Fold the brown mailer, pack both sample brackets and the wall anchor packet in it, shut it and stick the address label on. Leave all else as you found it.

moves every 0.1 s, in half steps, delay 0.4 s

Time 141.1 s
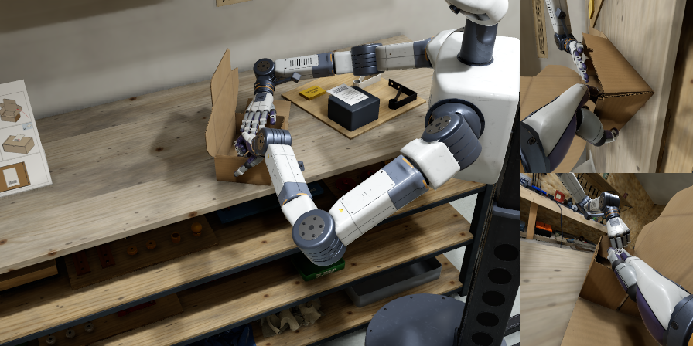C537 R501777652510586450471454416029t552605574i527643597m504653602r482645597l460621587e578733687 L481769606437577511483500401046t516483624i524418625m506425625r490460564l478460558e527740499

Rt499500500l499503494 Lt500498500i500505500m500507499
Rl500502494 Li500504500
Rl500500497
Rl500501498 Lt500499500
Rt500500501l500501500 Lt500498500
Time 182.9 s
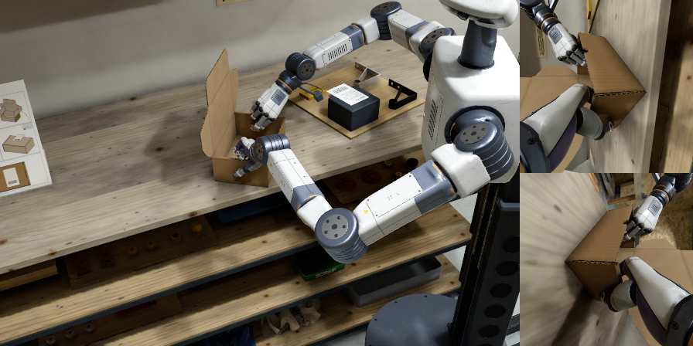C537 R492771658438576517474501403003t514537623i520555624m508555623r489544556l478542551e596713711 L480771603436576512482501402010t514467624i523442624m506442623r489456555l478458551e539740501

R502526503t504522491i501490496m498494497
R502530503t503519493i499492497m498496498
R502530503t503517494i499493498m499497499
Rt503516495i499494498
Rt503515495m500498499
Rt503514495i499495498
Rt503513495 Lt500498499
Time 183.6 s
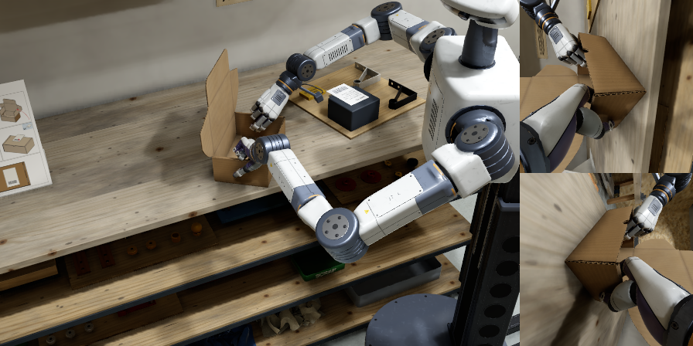C537 R492771658437576517474500404004t514536623i523555624m506556623r489544556l478542551e596713711 L480771603436576512482501402009t514466624i523442624m506442623r489456555l478458551e539740501

Rt501507498i499497499m500499500 Lr500501500
R502532503t500500501i500499500m500499500
Rt500498500i500502500m500502500
Rt500498500i500503500m500503500 Lt500498499
Rr500500501
Ri500503500m500501500
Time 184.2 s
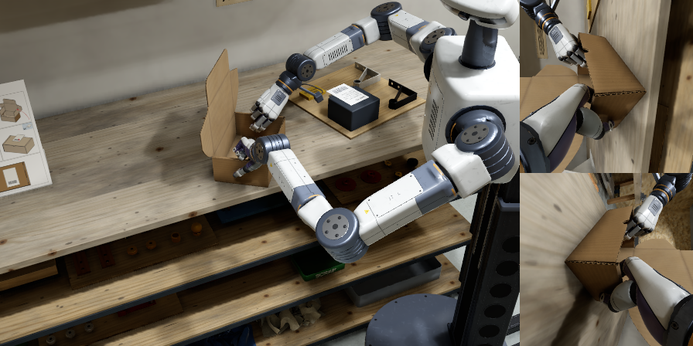C537 R492771658437576517474500404005t514535624i523555625m506556623r489544556l478542551e596713711 L480771603436576512482501402009t514467624i523442624m506442623r489456555l478458551e539740501

Rm500499500r500500502l500500501
Rm500499500 Lt501498500
hold
R502532506
Rr501500502 Lt500498500
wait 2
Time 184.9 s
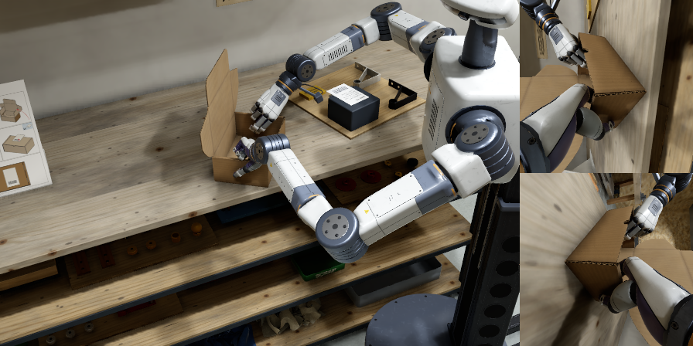C537 R492771658437576517474500403011t514532624i523559625m506558623r489544556l477542552e596714711 L480771603436576512482500402010t514467624i523442624m506442623r489456555l478458551e539740501

hold
R503530505 L497512499t501506500i501493501m500493501r501501502l500501501
R503526505r500500503 L497508499t501507500i501492501m500492501r501503506l501502505
R503522505 L496502501t501507500i500492501m500493501r501504510l501501503
R501518504 L496494501r501503508l501501506
L494470502499502498500t500501500r501502507
L494444502497504492500r500501507l500501504
L497432502496502479500r499499503
L501440502493502468500m500499500r499498500
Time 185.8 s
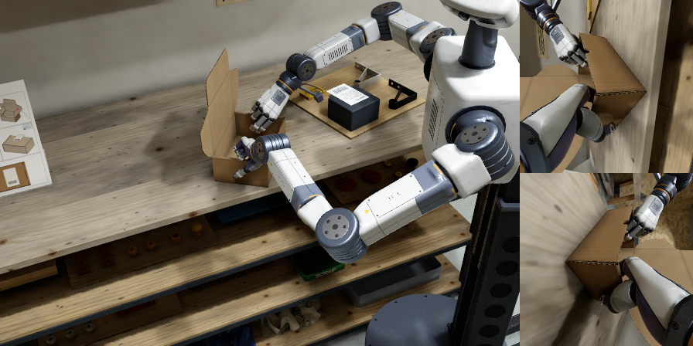C537 R493771658437576517474500404011t514532624i523559625m506558623r489544557l477542552e596713711 L481770603436576512482500402024t515474624i524434625m506434625r490460561l478460555e539740501

L507450507492500462500
L512460511492500460500
L520478523492500460500r500500499
L525492534492500460500
Rr500499501 L531500542492498460500
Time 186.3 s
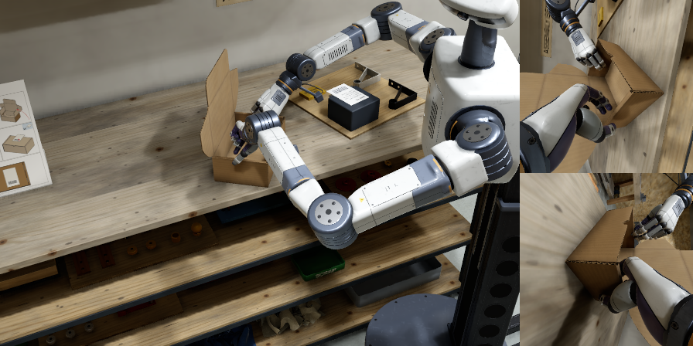C537 R493771658437576517474500403011t514532624i523559625m506558623r489544557l477542552e596713711 L481757602449586510480500402026t515474624i523433625m506433625r490460567l478461559e534731503

L529504540492498462500
L529516536492500467500
L529530529494500470500
L524552518497500481500
L515560504
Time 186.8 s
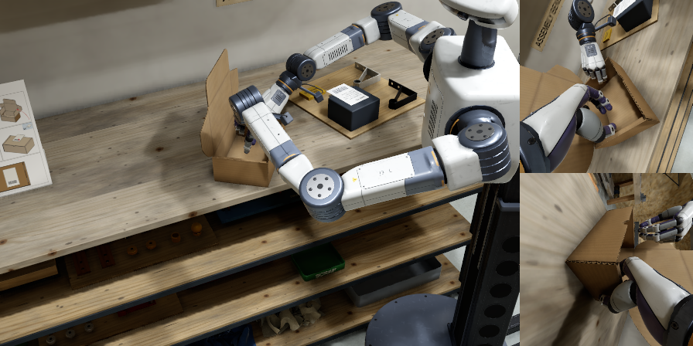C537 R492771658437576517474500403011t514532624i523559625m506558623r489544556l477542552e596713711 L489753609483598504480500402026t515474624i523433625m506433625r490460566l478461559e530723516

L511544498
L509518496
L512504499
L512502499
L507502500
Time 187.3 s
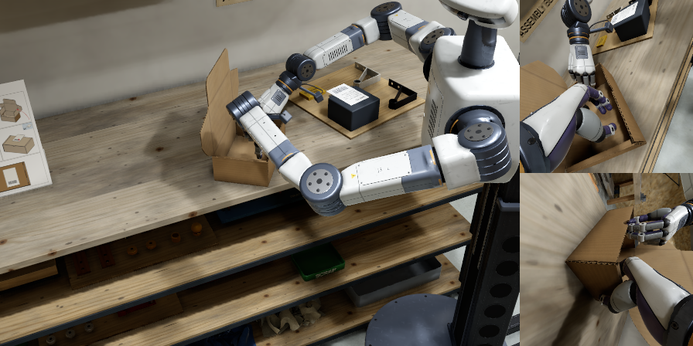C537 R492771658437576517474500403011t514532624i523559625m506558623r489544556l477542552e596713711 L497763613500600500480500402026t515474624i523433625m506433625r490460566l478461559e532727524

hold
Rr500499502
hold
hold
Rr501499502
